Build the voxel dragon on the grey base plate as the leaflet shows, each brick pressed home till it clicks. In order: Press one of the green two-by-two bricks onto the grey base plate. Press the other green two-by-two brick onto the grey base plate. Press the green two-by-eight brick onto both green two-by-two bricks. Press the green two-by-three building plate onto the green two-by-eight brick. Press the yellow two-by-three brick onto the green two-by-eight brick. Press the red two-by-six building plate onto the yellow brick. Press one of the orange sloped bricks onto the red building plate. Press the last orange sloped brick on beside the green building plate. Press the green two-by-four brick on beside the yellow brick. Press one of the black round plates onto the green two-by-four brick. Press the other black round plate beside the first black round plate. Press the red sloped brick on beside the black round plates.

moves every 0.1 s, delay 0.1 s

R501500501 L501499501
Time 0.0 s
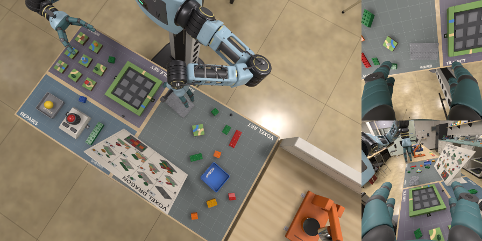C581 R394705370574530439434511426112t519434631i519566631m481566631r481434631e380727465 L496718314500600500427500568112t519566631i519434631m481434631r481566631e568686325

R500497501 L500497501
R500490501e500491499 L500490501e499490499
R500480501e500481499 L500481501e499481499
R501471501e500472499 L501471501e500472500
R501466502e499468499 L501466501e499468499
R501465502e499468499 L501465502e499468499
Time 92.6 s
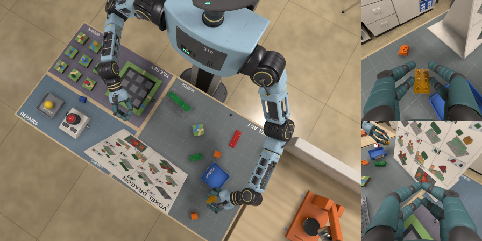C581 R435738293520559422403500475000t519493630i519507630m481506630r481493630e430712412 L532762195431569480473501596022t519519631i519481631m481479632r481523632e601712275

L480474567500513501500m500509497
L479478569501514501500r500489497
L479481569501515501500m500510497
L479484570501516500500r500489496
L479487570501517500500m500511497r500488496
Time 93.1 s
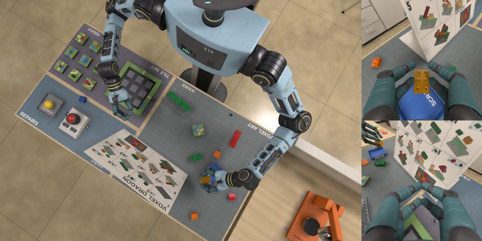C581 R435738293520559422403500475000t519493630i519506630m481506630r481493630e430712412 L525752220428569491489501599022t519519631i519481631m481479632r481522632e614708283

L478490570501518499500
L478492570501518499500m500512496r500487496
L478494571501518498500
L477496571501518499500m500513496
L477497571500518499500r500486496
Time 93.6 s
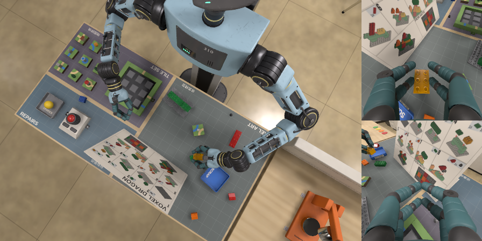C581 R435738293520559422403500475000t519493630i519506630m481506630r481493630e430712412 L516748248429570508512501599022t519519631i519481631m481479632r481521631e619705286

L476498570500518499500
L476500570500518499500m500514495r500485495
L476501569500518499500
L475502569500518499500m500515495r500484495
L475502569500517499500
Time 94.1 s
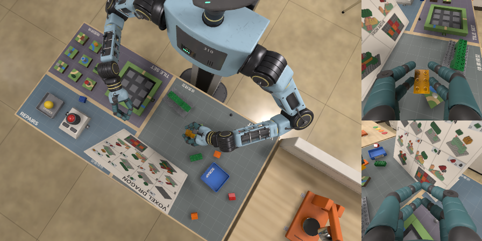C581 R435738293520559422403500475000t519493630i519506630m481506630r481493630e430712412 L507748276435572524535501594022t519519631i519481631m481479631r481521631e616710286

L474503569501516500500
L473503568501515501500m500516495r500483495
L473505568501515501500r500483494
L473507567501514501500r500482494
L474510563501513502500m500517494
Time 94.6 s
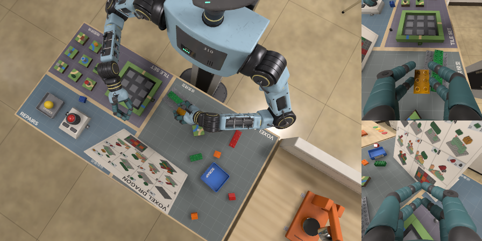C581 R435738293520559422403500475000t519493630i519506630m481506630r481493630e430712412 L496750303442572538555500584022t519519631i519481631m481479631r481521632e604720289

L475512557502511502500
L481516544501508502500m500518494r500481494
L487517530501506501500
L494514517r500481493
Lm500519493r500480493
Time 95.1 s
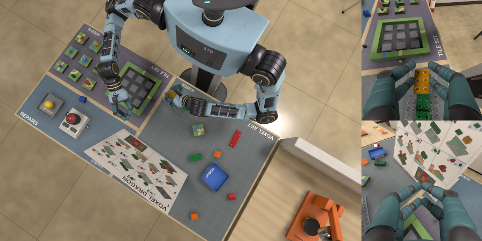C581 R435738293520559422403500475000t519493630i519506630m481506630r481493630e430712412 L487755325446570547566500575022t519519631i519481631m481479631r481521632e592729295

hold
Lm500520493
Lr500480492
Lr500479492
Lm500521493
Lm500521492
L501500499r500478491
Ri500497499 Lm500522492
hold
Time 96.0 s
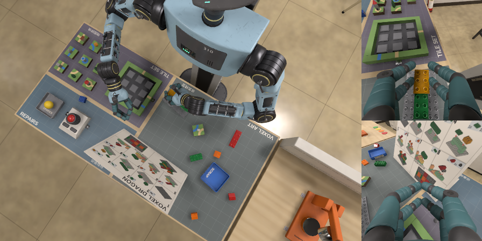C581 R435738293520559422403500475000t519493630i519506630m481506630r481493630e430712412 L486757326447570548567500574022t519519631i519481631m481479632r481521632e591729296

L501500500
Ri500497498 Lm500523491r500477491
hold
Lm500524491
L501501501r500477490
L501504501500499500500r500476490
L501506501m500525490
L501506501
L501504501
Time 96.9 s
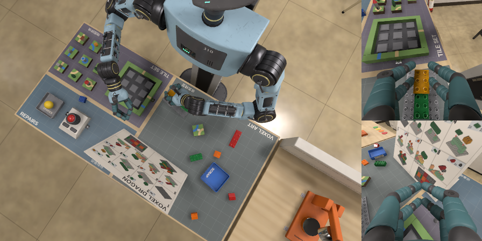C581 R435738293520559422403500475000t519493630i519507630m481506630r481493630e430712412 L486758326447570548567500574022t519519631i519481631m481479632r481521631e592729296

L501502501r500475489
Lm500526489
hold
Lm500527489
Lr500474489
Ri500496499 L501501501
L501504501m500528488
L501507501
L501511501
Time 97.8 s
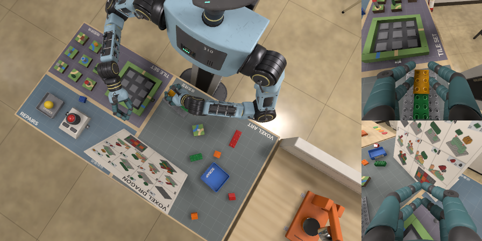C581 R435738293520559422403500475000t519493630i519507630m481506630r481493630e430712412 L486760326447570548567500575022t519519631i519481631m481479632r481521631e592729297

L501514501m500529488r500473488
L501514501500500500500
L501512501m500529487
hold
L501507500m500530487r500472488
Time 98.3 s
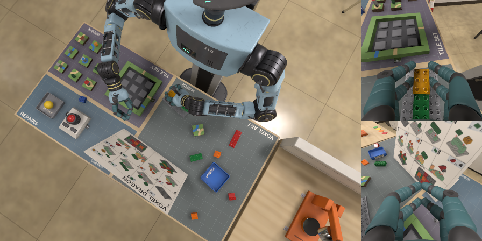C581 R435738293520559422403500475000t519493630i519506630m481506630r481493630e430712412 L486762326446569548567500575022t519519631i519481631m481479631r481520631e592729297

L501502500
L501498500
L501497500
Lm500531486
Lr500471487
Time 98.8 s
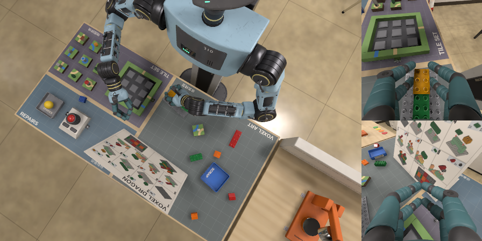C581 R435738293520559422403500475000t519493630i519506630m481506630r481493630e430712412 L486762326447570548567500574022t519519631i519481631m481479631r481521631e592729297

hold
Lm500531486r500470487
hold
Lm500532485r500470486
L501500501t500512500i500488500m500520490r500481491
L500500502m500518491r500483491
Lm500516491r500485492
